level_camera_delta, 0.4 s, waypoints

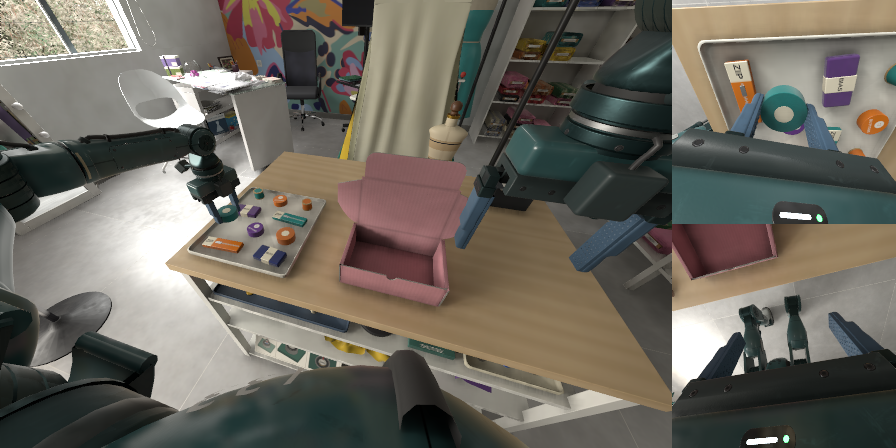R 207 187 168, 0 100 0, 96 0 -27, 110. L -308 405 492, 1 100 0, 52 0 85, 52. Base. Head 16 42. Camera 480, 0 67 74, 100 0 0

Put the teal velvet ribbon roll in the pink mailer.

R500500500 L650490431499500500490 B500500500 E500500
